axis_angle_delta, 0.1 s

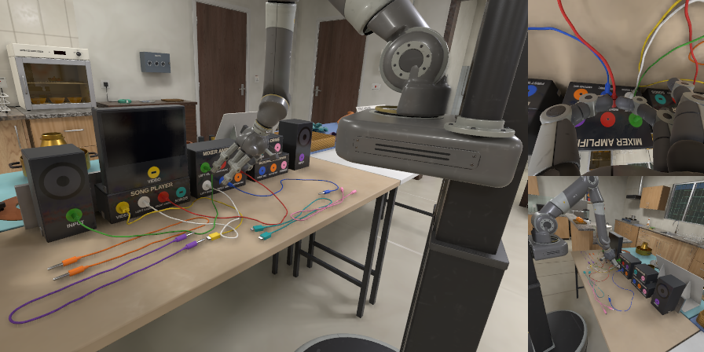R 566 -98 114, 49 -1 -87, 13 99 6, 3, tips 0 -17 159, 30 94 176, 0 9 161, -30 95 176. Base. Camera -7 718 437, 47 -82 -32, -86 -51 4

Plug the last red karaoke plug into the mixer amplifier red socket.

position: 1.3 -0.4 -0.1; rotation: -0.12 0.08 -0.99 2.1; gripper: 0.0; thumb: 0.0 2.2 -1.7; index: 0.0 0.0 0.0; middle: 0.0 -3.4 -2.9; ring: 0.0 0.1 0.0
base: 0.0 0.0 0.0
